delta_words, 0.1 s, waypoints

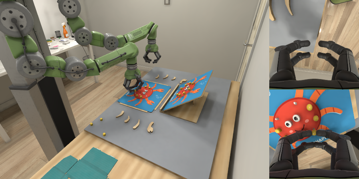R -38 543 868, 0 100 0, -88 0 -48, 8, tips 18 -12 130, 18 12 130, -18 6 130, -18 -6 129. L 104 505 1197, 1 100 0, -93 1 37, 19, tips 18 17 131, 18 -17 131, -18 -17 130, -18 17 130. Base. Camera 580, -3 53 85, 100 6 0

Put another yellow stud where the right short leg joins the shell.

R down 2 tipaway 0 close 8t500506497i500491496m500493496r500506497 L right 0 cw 1 close 1t500499500i500500500m500501500r500499500 B500499500
